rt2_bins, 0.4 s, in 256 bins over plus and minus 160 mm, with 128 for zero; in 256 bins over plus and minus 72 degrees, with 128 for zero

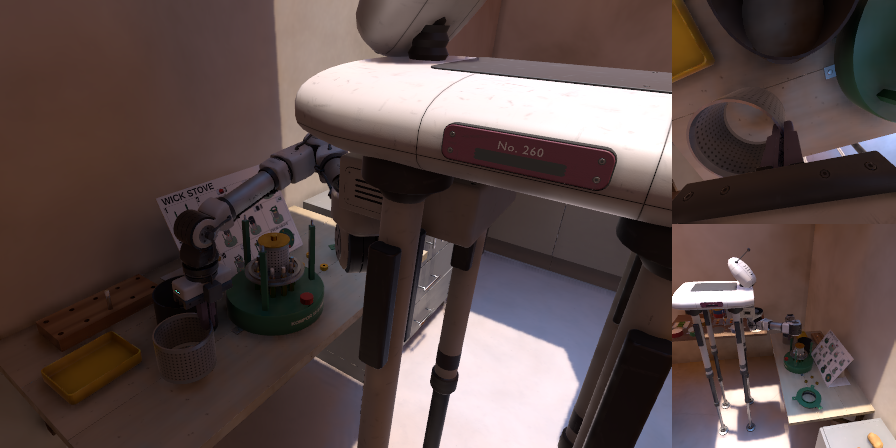R 557 116 113, 0 0 -100, -10 -99 0, 3. Base. Camera -98 585 725, 52 -74 -44, -81 -59 3

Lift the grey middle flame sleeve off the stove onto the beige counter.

0 129 129 102 128 128 129 255 128 128 128
